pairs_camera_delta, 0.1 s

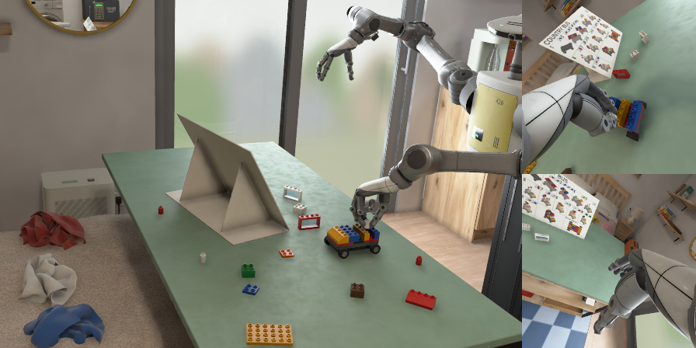R 282 -361 2233, -5 94 34, -97 3 -23, 104, tips 9 -10 133, 25 112 135, 7 113 135, -11 113 131. L 288 127 1611, -10 93 34, 92 22 -33, 6, tips 17 -39 134, 26 -60 135, 7 -62 135, -11 -46 60. Base. Camera 749, 6 -94 -34

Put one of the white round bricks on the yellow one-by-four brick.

R: rotation rx=+0.1 ry=+0.0 rz=+0.0 thumb thumb_x=+0 thumb_y=+0 thumb_z=+0 | L: position x=+0 y=+0 z=+0 grip=-6 thumb thumb_x=-1 thumb_y=-13 thumb_z=-5 index index_x=-2 index_y=+7 index_z=-3 middle middle_x=+0 middle_y=+8 middle_z=-4 ring ring_x=+0 ring_y=+1 ring_z=+1 | base forward=+0 left=+0 turn_left=+0.0
